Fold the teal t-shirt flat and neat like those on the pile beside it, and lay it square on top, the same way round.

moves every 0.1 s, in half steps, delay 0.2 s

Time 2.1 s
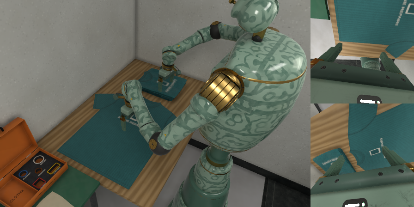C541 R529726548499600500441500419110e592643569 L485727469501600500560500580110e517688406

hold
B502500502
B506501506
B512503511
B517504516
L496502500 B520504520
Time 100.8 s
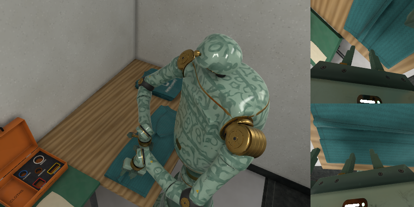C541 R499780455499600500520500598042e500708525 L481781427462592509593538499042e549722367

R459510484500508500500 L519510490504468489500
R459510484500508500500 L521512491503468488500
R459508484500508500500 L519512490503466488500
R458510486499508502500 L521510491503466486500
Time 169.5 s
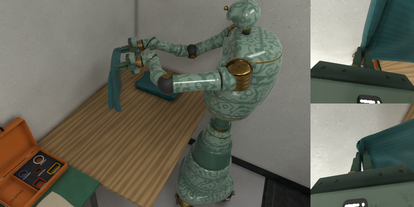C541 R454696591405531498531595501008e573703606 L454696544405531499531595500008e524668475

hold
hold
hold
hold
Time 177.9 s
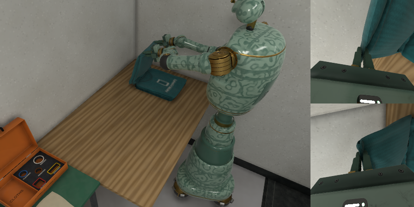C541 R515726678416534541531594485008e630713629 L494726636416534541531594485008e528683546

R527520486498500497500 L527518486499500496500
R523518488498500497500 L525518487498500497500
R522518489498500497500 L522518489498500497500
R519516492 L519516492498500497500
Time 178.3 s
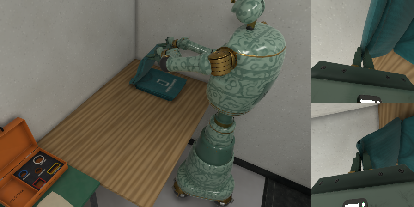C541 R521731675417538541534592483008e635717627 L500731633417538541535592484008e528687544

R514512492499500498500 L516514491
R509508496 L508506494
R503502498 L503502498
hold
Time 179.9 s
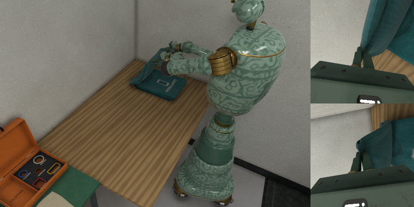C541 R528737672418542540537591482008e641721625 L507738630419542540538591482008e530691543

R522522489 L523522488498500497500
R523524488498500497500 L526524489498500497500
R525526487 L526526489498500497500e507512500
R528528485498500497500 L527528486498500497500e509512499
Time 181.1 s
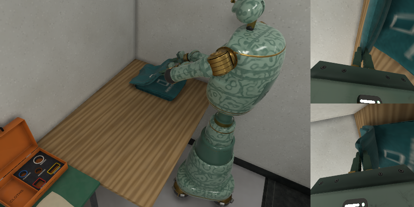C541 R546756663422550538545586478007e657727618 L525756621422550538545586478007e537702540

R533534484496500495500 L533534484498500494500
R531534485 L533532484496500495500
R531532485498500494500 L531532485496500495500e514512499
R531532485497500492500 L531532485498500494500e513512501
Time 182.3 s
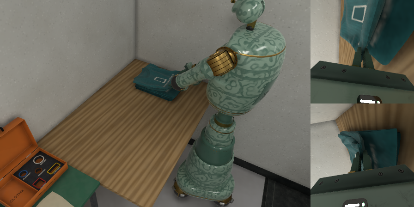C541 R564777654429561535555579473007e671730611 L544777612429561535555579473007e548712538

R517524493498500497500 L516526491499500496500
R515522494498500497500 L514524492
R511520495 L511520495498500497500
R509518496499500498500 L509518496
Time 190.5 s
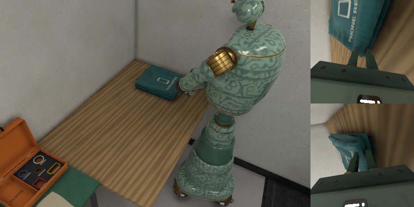C541 R578783647435569532562573470021e681729608 L557783605435569532562572470022e552716535

R496458478489500478500 L496458478489500478500
R488458479489500478500 L489458481489500478500
R489472488494500485500 L490472490493500487500
hold
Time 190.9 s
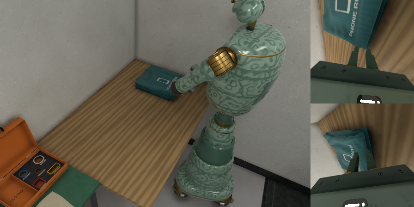C541 R578774642446580526572560465021e676730607 L557775600447581526572559465022e544714529

hold
hold
L499500498
hold
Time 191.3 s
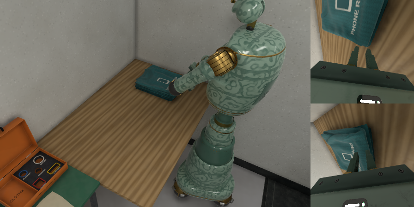C541 R577773642449582526574557464021e675730606 L557774600448582526573558464022e543714529

R501494494500500500504 L499496491499500498503
R505488486499500498500 L495488479
R506482478499500498515 L491480467499500498516
R507476473499500498500 L488476457e473494465
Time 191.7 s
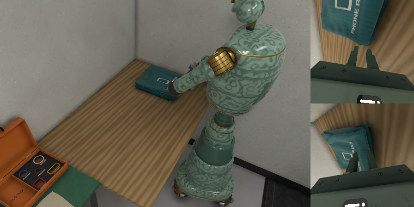C541 R577772641449582525574557464025e675730606 L556772598449582525574557464025e541714527

R508472470498502497520 L487472451499500498519
R510470466 L484470447499500498500
R510468463499500498525 L485468442498500497525
R511468460499500496500 L484466437498500497500
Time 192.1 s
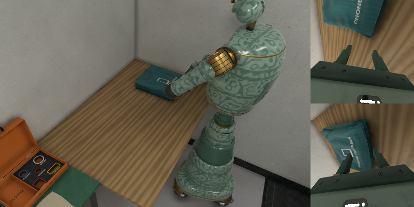C541 R579766634450583525574556463060e675731601 L553767588450583525575555463060e535712517

R510466459499502496525 L483464436498500497525
R510464459498502497500 L482464434498500497500e471476442
R511464460498500497500 L482466437
R512466462499500496500 L484468440498502497500
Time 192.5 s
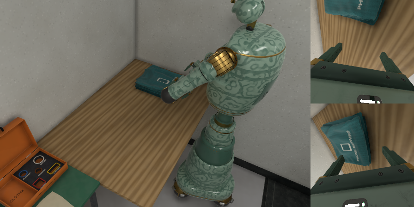C541 R582759625452585524575553461110e675732594 L549759574453585524576553462110e529709505

R510470463 L486470443
R507472465498500497500 L487470448499500498500
R506476471 L487474455
R505480476499502498500 L489480461497500500500
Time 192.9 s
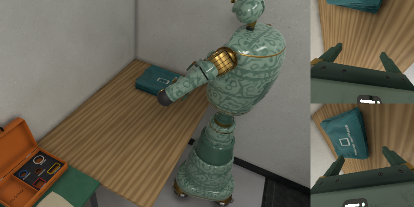C541 R584752617455586523577551461110e674731586 L546752561455586524577551461110e525703492

R504486485 L493486473
R503492493 L497494490499500498500
hold
hold
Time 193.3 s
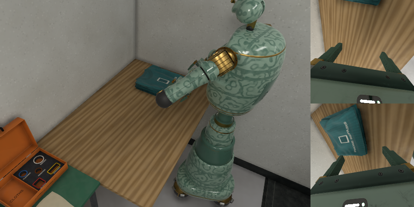C541 R585749614455586524577550460110e673731582 L545749556456587523577550460110e523699486

L500500500
hold
hold
R500500500
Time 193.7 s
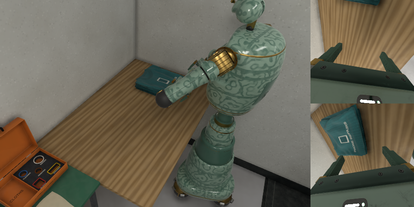C541 R585749614455586523577550460110e673731582 L545749556456587523577550460110e523699486

hold
hold
hold
hold
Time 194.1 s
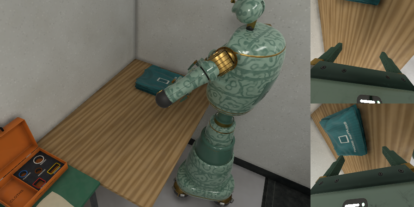C541 R585749614455586523577550460110e672731582 L545749556456587523577550460110e523699486

hold
hold
hold
hold
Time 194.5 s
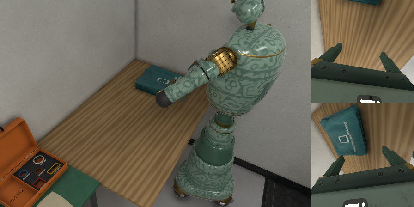C541 R585749614455586523577550460110e672731582 L545749556456587523577550460110e523699486

done
